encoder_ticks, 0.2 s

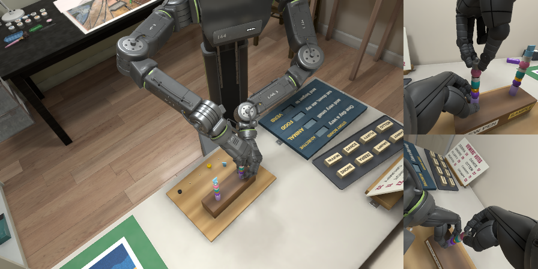R joints 99 40 -115 83 108 -37 -14, 610 -150 165, 0 -2 -100, 66 75 -1, 6, tips 12 30 104, 20 49 105, 4 49 104, -8 34 51, -18 34 46. L joints 62 0 -89 71 7 -61 134, 607 -145 81, 36 -57 -74, -88 -48 -5, 11, tips 12 -27 104, 20 -51 105, 5 -50 104, -9 -36 47, -18 -35 43. Torso joints 719. Base. Camera 1081 -287 906, -64 5 -77, 23 97 -13
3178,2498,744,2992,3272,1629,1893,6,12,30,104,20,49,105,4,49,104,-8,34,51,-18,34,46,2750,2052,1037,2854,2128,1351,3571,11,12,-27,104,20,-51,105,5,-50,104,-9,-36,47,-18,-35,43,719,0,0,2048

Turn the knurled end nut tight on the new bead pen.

3272,2472,618,3103,2929,1661,2536,0,14,46,98,18,39,101,4,41,101,-8,34,50,-18,34,45,2750,2050,1037,2853,2128,1351,3571,0,14,-38,101,19,-44,103,5,-46,102,-9,-36,47,-18,-35,43,719,0,0,2048
